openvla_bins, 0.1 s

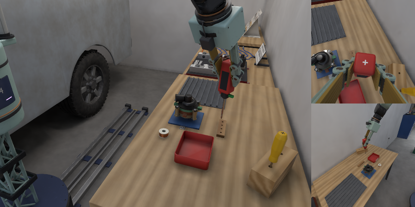R 242 -90 747, 39 58 71, 68 35 -65, 41. Base. Camera 568, 2 -87 -49

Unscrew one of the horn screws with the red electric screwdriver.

113 121 136 128 128 128 46 128 128 128
